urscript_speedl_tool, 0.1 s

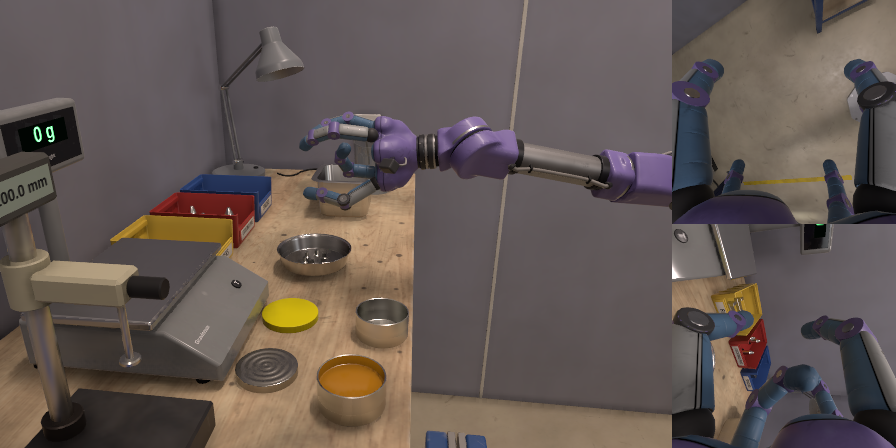R -36 237 919, -97 12 21, 8 -65 75, 105, tips 0 -67 179, 45 0 179, 0 57 179, 26 0 113. L 386 176 -144, -30 94 -15, -27 6 96, 195, tips 0 110 179, 110 0 179, 0 -110 179, -110 0 179. Camera 474, 0 37 93, 100 1 0

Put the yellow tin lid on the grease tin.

speedl(in_tool([-0.111, -0.089, 0.070, 0.13, -0.56, 0.59]), a=5) # right
rq_move(118) # right
set_thumb([0.000, 0.000, 0.000]) # right
set_index([0.000, 0.000, 0.000]) # right
set_middle([0.000, 0.000, 0.000]) # right
set_ring([0.000, 0.000, 0.000]) # right
speedl(in_tool([0.000, 0.000, 0.000, 0.00, 0.00, 0.00]), a=5) # left
rq_move(0) # left
set_thumb([0.000, 0.000, 0.000]) # left
set_index([0.000, 0.000, 0.000]) # left
set_middle([0.000, 0.000, 0.000]) # left
set_ring([0.000, 0.000, 0.000]) # left
